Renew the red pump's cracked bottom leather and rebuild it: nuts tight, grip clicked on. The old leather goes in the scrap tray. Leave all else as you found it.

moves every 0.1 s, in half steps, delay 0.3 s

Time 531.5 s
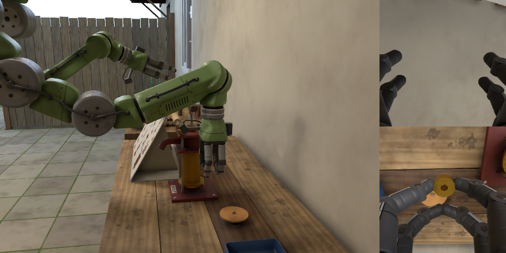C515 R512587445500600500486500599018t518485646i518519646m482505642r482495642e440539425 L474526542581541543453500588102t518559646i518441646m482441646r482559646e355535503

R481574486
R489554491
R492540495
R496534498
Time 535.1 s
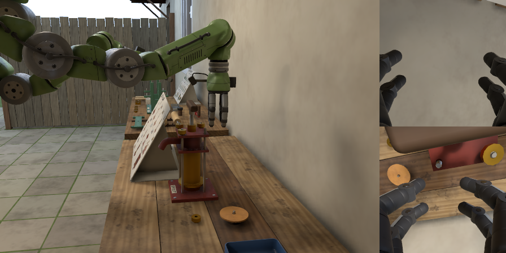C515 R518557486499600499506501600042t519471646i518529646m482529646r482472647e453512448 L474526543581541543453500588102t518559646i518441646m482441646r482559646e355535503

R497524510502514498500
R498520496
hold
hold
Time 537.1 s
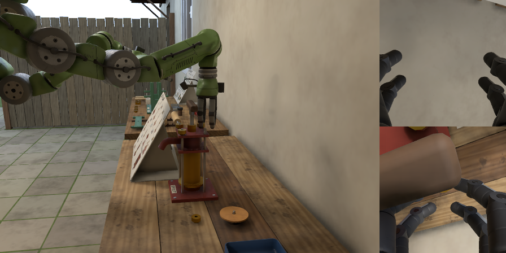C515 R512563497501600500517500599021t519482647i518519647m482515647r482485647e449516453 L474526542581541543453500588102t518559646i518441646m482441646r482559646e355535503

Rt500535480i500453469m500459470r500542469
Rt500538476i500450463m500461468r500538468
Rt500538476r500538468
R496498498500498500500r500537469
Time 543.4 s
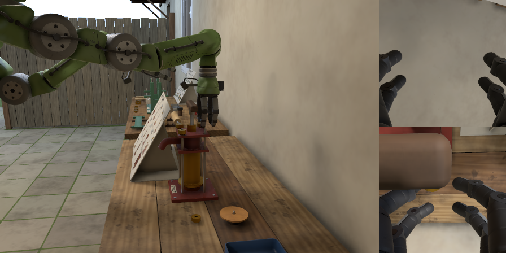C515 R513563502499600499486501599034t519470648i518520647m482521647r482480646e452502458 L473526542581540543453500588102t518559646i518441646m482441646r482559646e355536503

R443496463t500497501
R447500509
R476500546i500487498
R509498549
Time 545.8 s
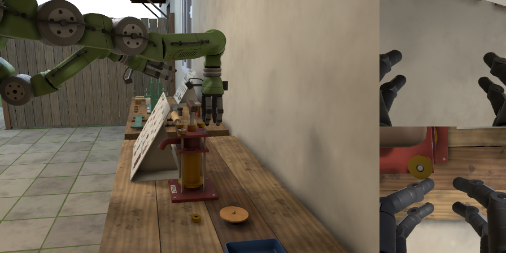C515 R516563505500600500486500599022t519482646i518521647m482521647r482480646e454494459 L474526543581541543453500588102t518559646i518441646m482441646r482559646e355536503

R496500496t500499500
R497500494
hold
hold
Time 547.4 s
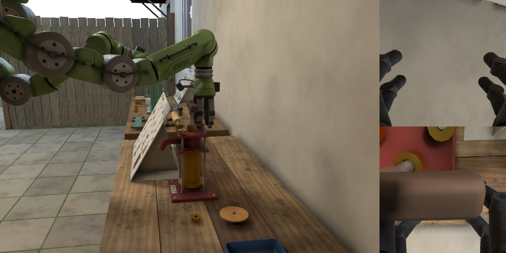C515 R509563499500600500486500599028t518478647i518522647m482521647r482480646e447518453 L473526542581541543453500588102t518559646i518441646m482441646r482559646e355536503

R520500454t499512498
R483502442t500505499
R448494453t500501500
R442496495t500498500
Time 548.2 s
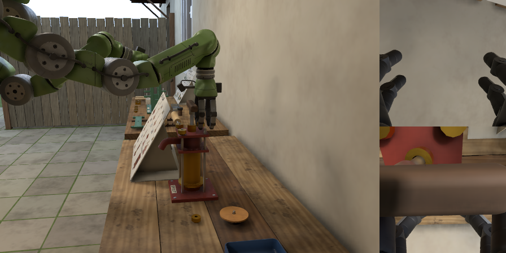C515 R509563498500600500486500599028t518480646i518524647m482521647r482480646e447519453 L473526542581541543453500588102t518559646i518441646m482441646r482559646e355536503

R541502492t499510499i500502501
R520498456t500511498
R485502440t500505499i500501500
R450494451t500500499
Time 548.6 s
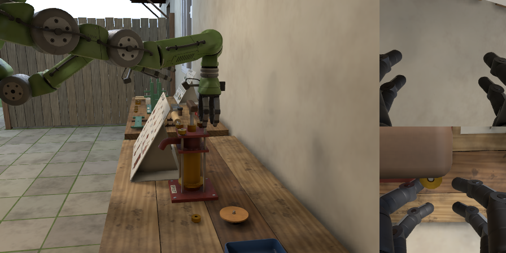C515 R515563502499600499486501599030t518473648i518519646m482521647r482480646e452503457 L474526542581541543453500588102t518559646i518441646m482441646r482559646e356536503

R441496490t500498501
R456502536t500498501i500488498
R495498552i500487497
R531498539i500495499
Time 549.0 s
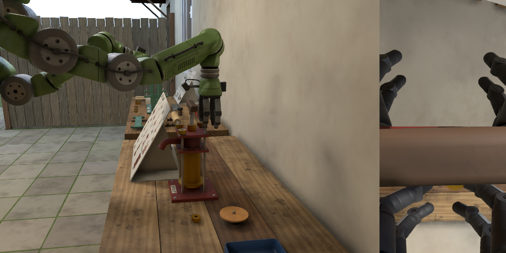C515 R512563494500600501487499599037t518480646i518533649m482521647r482480646e450517452 L474527543580541543453500588102t518559646i518441646m482441646r482559646e355536503

R550500523t500503499i500499500
R541500492t499510498i500502501
R520498458t499511497
R487500441i500501500
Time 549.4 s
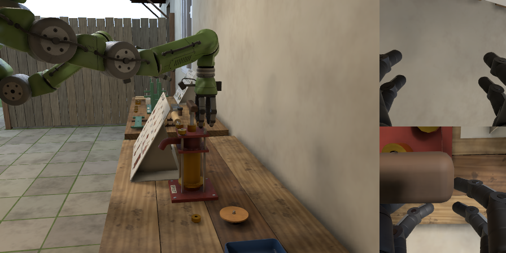C515 R512563501500600499486501599033t519470649i518519646m482521647r482480646e450510456 L473526542581540543453500588102t518559646i518441646m482441646r482559646e356536503

R450496449t500499500
R441498488
R459502534i500488498
R499498552i500488498
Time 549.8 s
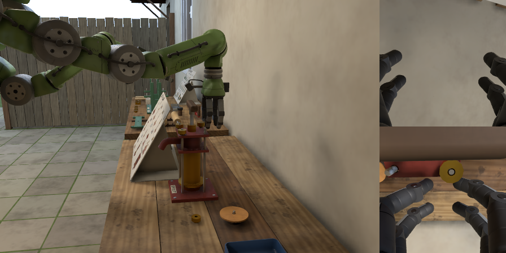C515 R513563495500600501486500599034t518481646i518531649m482521647r482480646e450517452 L474527543580541543453500588102t518559646i518441646m482441646r482559646e355536503

R530500541i500496499
R548500523i500500499
R539500495t499510498i500502500
R518498459t500511498
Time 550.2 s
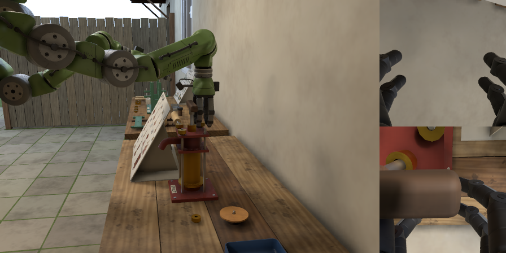C515 R511563501500600499486501599032t519471648i518519646m482521647r482480646e450510456 L473526542581540543453500588102t518559646i518441646m482441646r482559646e356536503

R494498453t500505499
R468494481t500500501
R462496502t500498500
R475498506t500498500i500499500
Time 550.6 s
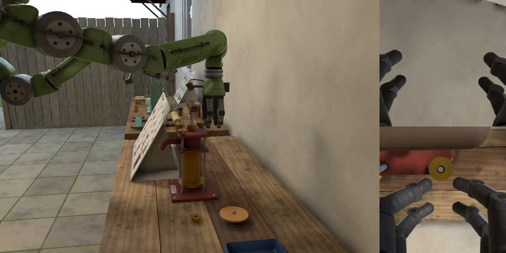C515 R516563497500600500486500599023t518481646i518521646m482521647r482480646e452510454 L474527543581541543453500588102t518559646i518441646m482441646r482559646e355536503

hold
hold
hold
hold
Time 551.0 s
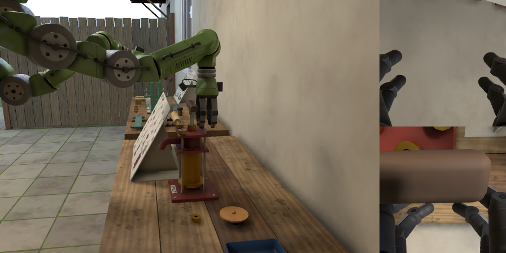C515 R511563498500600500486500599026t518479646i518522647m482521647r482480646e449515454 L473526542581541543453500588102t518559646i518441646m482441646r482559646e355536503

hold
R496496498
hold
hold
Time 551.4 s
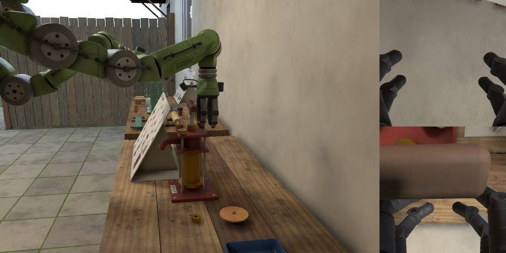C515 R512563498500600500486500599026t518479646i518521647m482521647r482480646e450515454 L474526543581541543453500588102t518559646i518441646m482441646r482559646e356536503

R498498498
hold
hold
Rt500501500i500498500m500498500r500501500
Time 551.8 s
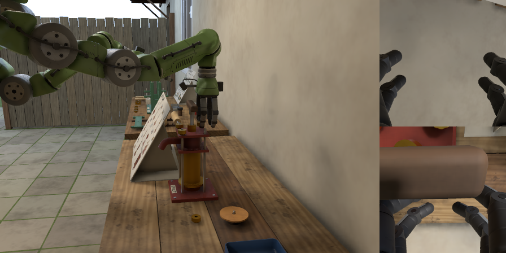C515 R512563498500600500486500599026t518479646i518521647m482521647r482480646e450515454 L474526543581541543453500588102t518559646i518441646m482441646r482559646e355536503

Rt500504500i500495500m500495500r500504500
Ri500495500m500495500
Rt500499500i500499500m500495500r500504500
Rt500499500i500500499m500495500r500504500
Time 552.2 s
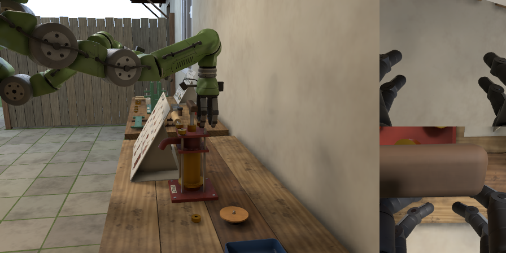C515 R512563498500600500486500599025t518479646i518521647m482520647r482480646e450514454 L474526543581541543453500588102t518559646i518441646m482441646r482559646e355536503

Rr500504500
Rt500509498i500487496m500490496r500509497
Rt500517493i500475490m500480489r500519490
Rt500524489i500466483m500472483r500527484
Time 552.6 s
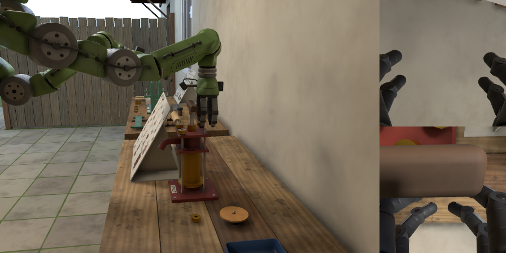C515 R512563498500600500486500599025t518479647i518520647m482513647r482486646e450514454 L474526543581541543453500588102t518559646i518441646m482441646r482559646e355536503

Rm500479487r500521487
Rr500521489
R496496498
R496492498
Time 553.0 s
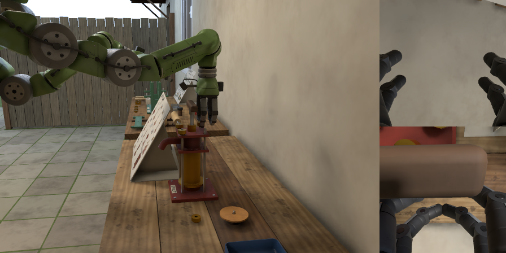C515 R512563498500600500486500599019t518482646i518517646m482504642r482494642e450515454 L474526543581541543453500588102t518559646i518441646m482441646r482559646e355536503

R496492498500494500500
R498494500500486500500
R498496502500476500500
R496496502500466500500
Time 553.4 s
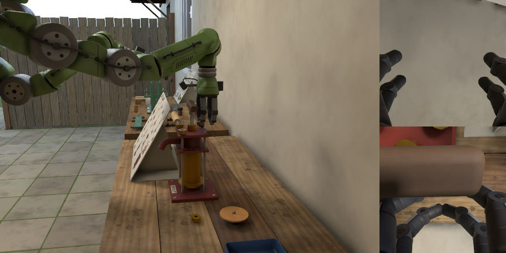C515 R512562498500600500486500599019t518482646i518517646m482504642r482494643e450515454 L474526543581541543453500588102t518559646i518441646m482441646r482559646e355536503

R494496501500462500500
R494496503500462500500
R494494503500462500500
R494492501502462500500
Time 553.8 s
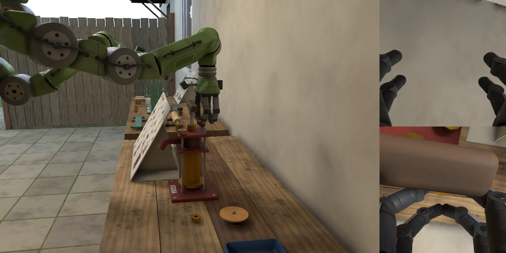C515 R511562499500600500467500594019t518482646i518517646m482504642r482494643e450513455 L474526543581541543453500588102t518559646i518441646m482441646r482559646e355536503

R496494500500474500500
hold
hold
hold
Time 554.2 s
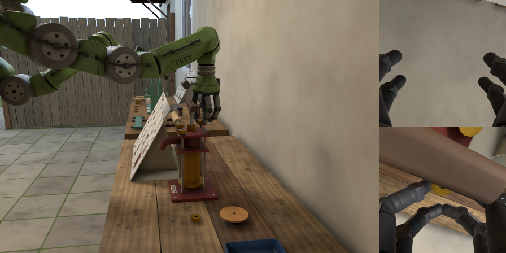C515 R511561500500600500443500582019t518482646i518517646m482504642r482494643e449513455 L474526543581541543453500588102t518559646i518441646m482441646r482559646e355536503

R498490496502510500500
R499482494502520500500
R501476490500528500500
R501476484500534500500
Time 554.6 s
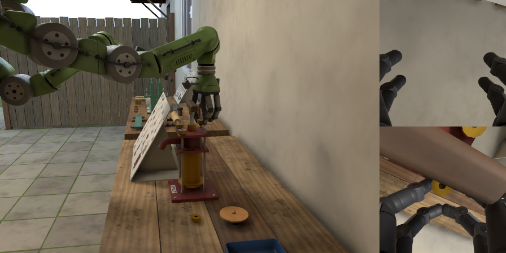C515 R511561500500600499442500581019t518482646i518517646m482504642r482494643e449512456 L474526543581541543453500588102t518559646i518441646m482441646r482559646e355536503

R506482474500538500500
R509490463500538500500
R513496441500536500500
R515498423500532500500
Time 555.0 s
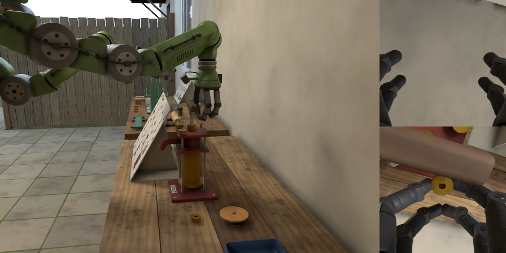C515 R512556498500600500461500592019t518482646i518517646m482504642r482494643e450512455 L474526543581541543453500588102t518559646i518441646m482441646r482559646e355536503

R515500405500522500500
R516498393
R513502385
R510508388
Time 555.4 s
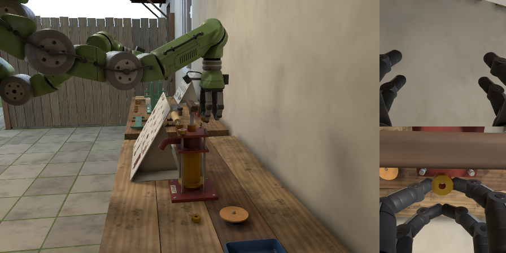C515 R516556483500600501485500599019t518482646i518517646m482504642r482494643e452518446 L474526543581541543453500588102t518559646i518441646m482441646r482559646e355536503

R499538407
R486568432
R475592462498500502500
R473600485
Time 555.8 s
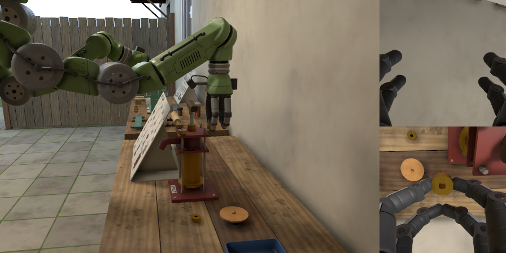C515 R518558463501600501486499599019t518482646i518517646m482504642r482494643e451522437 L474526542581541543453500588102t518559646i518441646m482441646r482559646e355536503

R470606495
R468608497
R466608495
R468604495
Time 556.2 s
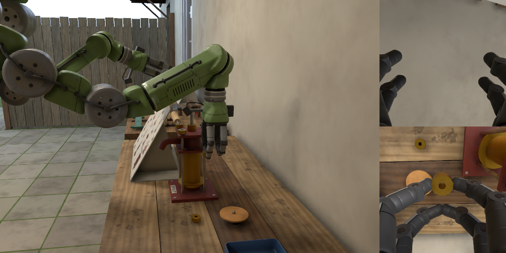C515 R513580456500600500486500599019t518482646i518517646m482504642r482494643e444538430 L474526542581541543453500588102t518559646i518441646m482441646r482559646e356536503

R470598495
R474588496
R482568496
R488550499
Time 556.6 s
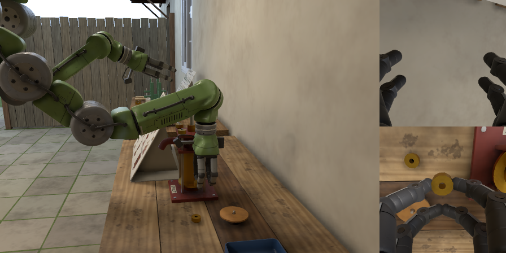C515 R508600455499600500486500599019t518482646i518517646m482504642r482494643e437546429 L474526542581541543453500588102t518559646i518441646m482441646r482559646e356536503

R492538499
R496530500
R498518500
hold
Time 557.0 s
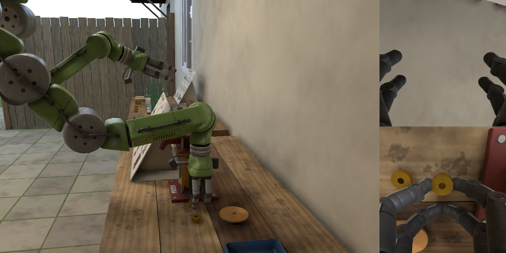C515 R505615455500600500486500599019t518482646i518517646m482504642r482494643e433550427 L474526542581541543453500588102t518559646i518441646m482441646r482559646e356536503

Re500492500
hold
hold
hold
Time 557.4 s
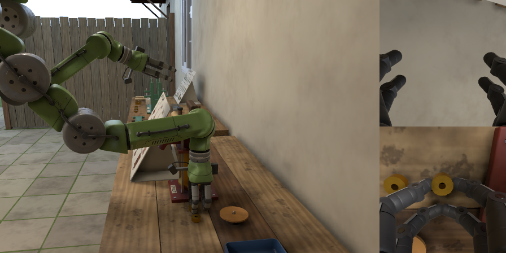C515 R505617455500600500486500599019t518482646i518517646m482504642r482494643e433550427 L474526542581541543453500588102t518559646i518441646m482441646r482559646e355536503

hold
R498498500500498500500t500512496i500482493m500489495r500511495
R498498500500496500500t499500500i500499500m500499500r500501500
Rt500499500i500501500m500501500r500499500
Rt500499500i500501500m500501500r500499500
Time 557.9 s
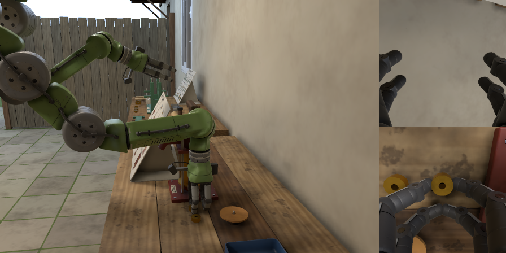C515 R504617455500600500486500599019t518482646i518517646m482504642r482494643e433549427 L474526542581541543453500588102t518559646i518441646m482441646r482559646e355536503

Rt500499499i500501499m500501499r500498499
R498496498t500498500i500502500m500502500r500498500
R498472498t500491500i500509500m500515502r500486502
R498444500500498500500t500490500i500510500m500519503r500483503
R492424501500474500500t500494500i500507500m500517502r500485502
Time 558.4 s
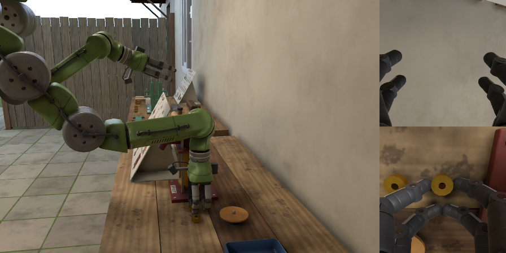C515 R504617455500600500485500599024t518479646i518520646m482507643r482491643e433549427 L474526542581541543453500588102t518559646i518441646m482441646r482559646e355536503

R486418503500444500500m500510501r500491501
R482428504500422500500m500506501r500495501
R481442506500414502500
R481450506498410502500
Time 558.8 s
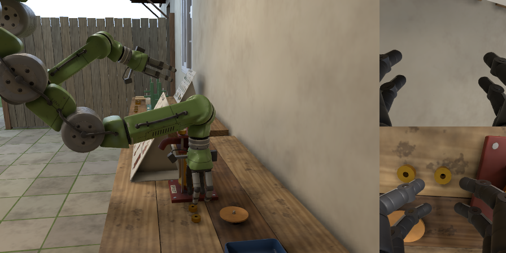C515 R503603455500600500466500594042t518470646i518529646m482526646r482474646e431550427 L474526542581541543453500588102t518559646i518441646m482441646r482559646e355536503

R481452506498408502500r500499500
R479452506500408502500
R479452506500408502500
R480452504500410500500
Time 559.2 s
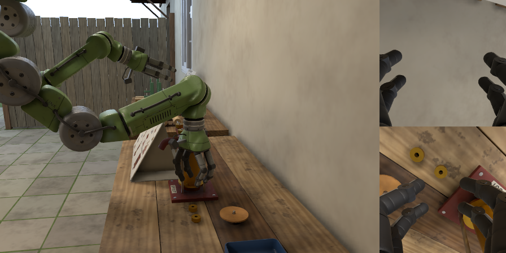C515 R500592457500600500417500556042t518471646i518529646m482529646r482472647e430549428 L474526542581541543453500588102t518559646i518441646m482441646r482559646e355536503

R480452500500410500500
R480452496500410502500
R482450494500408502500
R483450492500408500500
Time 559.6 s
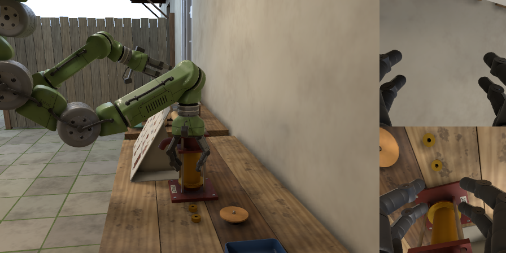C515 R496582458501600500400501494042t518471646i518529646m482529646r482471646e429545428 L474526542581541543453500588102t518559646i518441646m482441646r482559646e355536503

R483450488500410500500
R481450488500410500500
R483450488500408502500
R483450492500408502500
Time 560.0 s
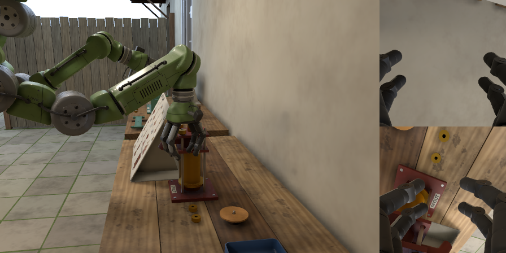C515 R493573456500600500420500441042t518471646i518529646m482529646r482471646e427539427 L474526542581541543453500588102t518559646i518441646m482441646r482559646e355536503

R480450500500412500500
R476456526500420500500
R473462556500434500500
R472476586500464500500
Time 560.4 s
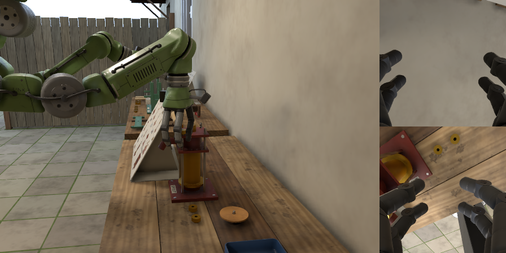C515 R489563455500600500472500404042t518471646i518529646m482529646r482471646e423528425 L474526542581541543453500588102t518559646i518441646m482441646r482559646e355536503

R474492604500492500500
R474500612500506500500
R476500610500510500500
R477502598502510500500
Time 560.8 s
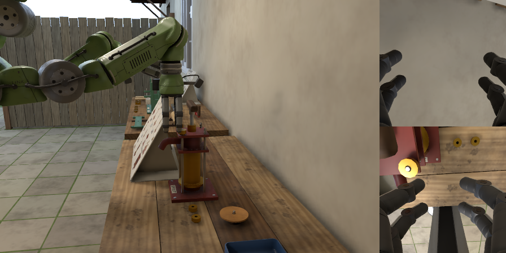C515 R484557468500600500510500401042t518471646i518529646m482529646r482471646e421521429 L474526542581541543453500588102t518559646i518441646m482441646r482559646e355536503

R481506581502510500500
R487516551502508498500
R494526524502508498500
R496520504
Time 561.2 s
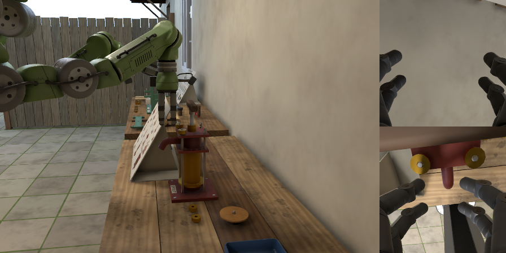C515 R479558492499600499504499400042t518471646i518529646m482529646r482471646e425520444 L474526543581541543453500588102t518559646i518441646m482441646r482559646e355536503

R498508498
hold
hold
hold
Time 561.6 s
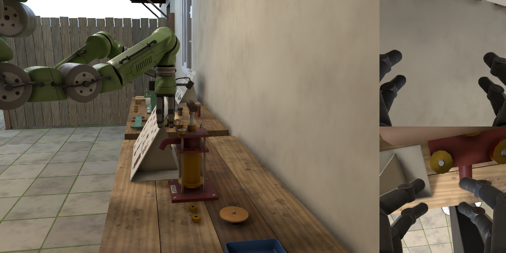C515 R478562495500600499500499400042t518471646i518529646m482529646r482471646e425523445 L474526543581541543453500588102t518559646i518441646m482441646r482559646e355536503

hold
hold
R498500500
hold
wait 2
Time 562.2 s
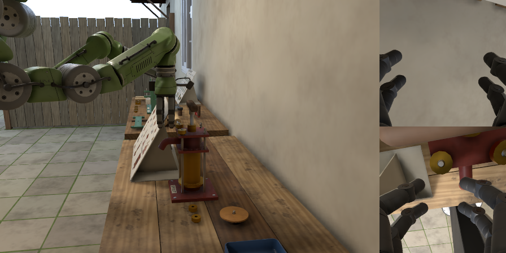C515 R478562495500600500500500400042t518471646i518529646m482529646r482471646e425524445 L474526543581541543453500588102t518559646i518441646m482441646r482559646e355536503

R514500497t500505500i500495500m500495500r500505500
R528504497t500511500i500489500m500489500r500511500e522492504
R530506499t500511500i500488500m500489500r500512500e522490504
R524504498t500511500i500488500m500488500r500512500e516492503
R512502497t500504499i500494498m500494498r500506498
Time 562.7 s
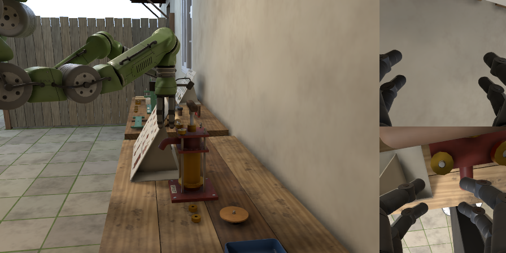C515 R480562495500600500500500400037t518474646i518527646m482526646r482474647e427523446 L474526542581541543453500588102t518559646i518441646m482441646r482559646e355535503

Rt501517492i500475488m500476489r500524488
Rt501531482i500457472m500462474r500538474
Rt501537476i500451463m500461469r500539469
Rt500536477i500452464m500466473r500534473
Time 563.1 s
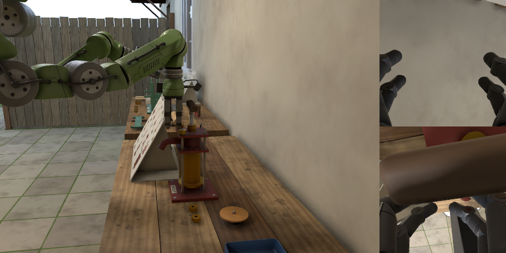C515 R484563495499600500500500400022t518481647i518520647m482515646r482485646e429522447 L474526543581541543453500588102t518559646i518441646m482441646r482559646e355535503

R504496496t500537477i500450463m500465473r500535473
Rt500536478r500535474
R504496496500498498500
R507496495502484498500
R507496491502470498500
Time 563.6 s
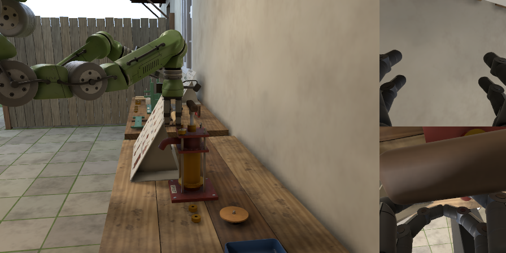C515 R484564495499600500500500400017t517484645i518518646m482505641r482496640e429522447 L473526543581541543453500588102t518559646i518441646m482441646r482559646e355535503

R507496491500462498500
R509496491500460498500
R511496491500458498500
R511496493500460498500
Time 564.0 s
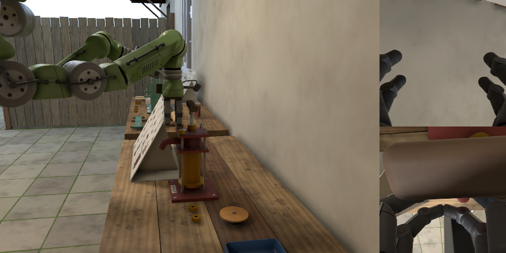C515 R484564494499600500517500402016t518485645i518517645m482505641r482496641e428522446 L473526542581541543453500588102t518559646i518441646m482441646r482559646e355535503

R511496495500474498500
R510496499
hold
hold
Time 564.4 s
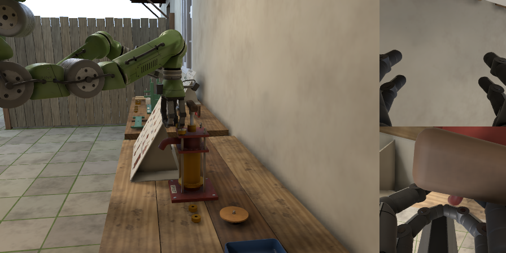C515 R484564493499600500539500408016t518485645i518517645m482505641r482496641e428521445 L473526542581540543453500588102t518559646i518441646m482441646r482559646e355535503

R510494501500496498500t500519491i500471486m500480488r500520488
R510494501500494498500t500499500i500499500m500499500r500501500
Ri500501500m500501500r500499500
R508496501500502498500t500499500r500499500
R504498502500518498500t500500499i500500499m500501499r500499499
